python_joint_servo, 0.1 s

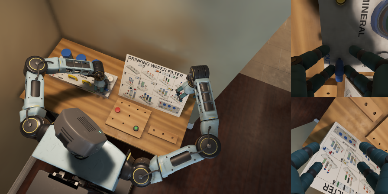R joints 115 53 -104 83 -76 98 80, 522 -313 309, 0 0 -100, -64 77 0, 60, tips 19 -38 131, 19 38 131, -19 38 131, -19 -38 131. L joints 98 37 -122 94 -84 61 55, 489 173 68, 0 -2 -100, 100 2 0, 28, tips 18 22 131, 19 -23 131, -19 -13 130, -19 13 130. Torso joints 681. Base. Camera -33 -218 1322, 41 9 -91, 36 -93 8
right.servo_j([2.005, 0.920, -1.807, 1.453, -1.331, 1.709, 1.396])
right.gripper.move(0.060)
right.move_thumb(0.019, -0.038, 0.131)
right.move_index(0.019, 0.038, 0.131)
right.move_middle(-0.019, 0.038, 0.131)
right.move_ring(-0.019, -0.038, 0.131)
left.servo_j([1.713, 0.643, -2.132, 1.638, -1.460, 1.072, 0.953])
left.gripper.move(0.028)
left.move_thumb(0.018, 0.022, 0.131)
left.move_index(0.019, -0.023, 0.131)
left.move_middle(-0.019, -0.013, 0.130)
left.move_ring(-0.019, 0.013, 0.130)
torso.move(0.681)
base.move(0.000, 0.000, 0.000)

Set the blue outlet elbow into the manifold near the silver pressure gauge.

right.move_ring(-0.019, -0.039, 0.131)
left.servo_j([1.704, 0.639, -2.134, 1.630, -1.465, 1.063, 0.951])
left.move_index(0.019, -0.022, 0.132)
left.move_middle(-0.019, 0.003, 0.123)
left.move_ring(-0.019, -0.003, 0.123)
base.move(0.000, 0.000, -0.001)
